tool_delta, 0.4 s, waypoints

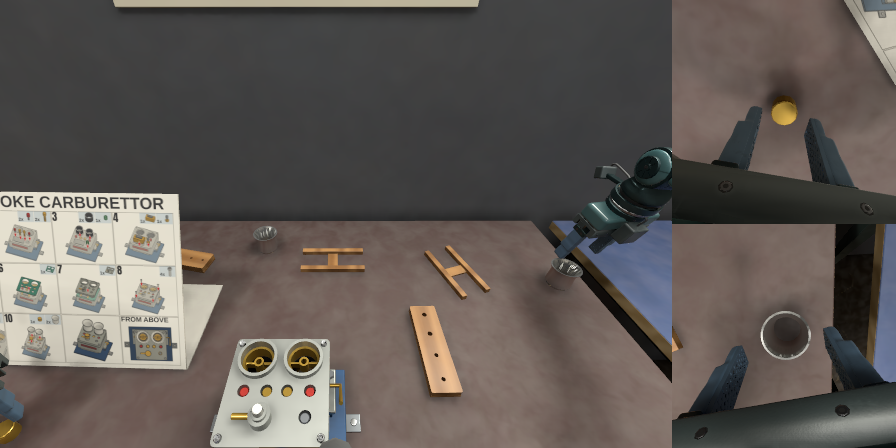R 499 415 465, -4 98 22, 98 0 18, 72. L -483 475 171, 1 100 0, 83 -1 56, 42. Base. Head 0 37. Camera 519, 0 60 80, 100 0 0

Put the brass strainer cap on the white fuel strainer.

R500500500 L501500525500500499500 B500500500
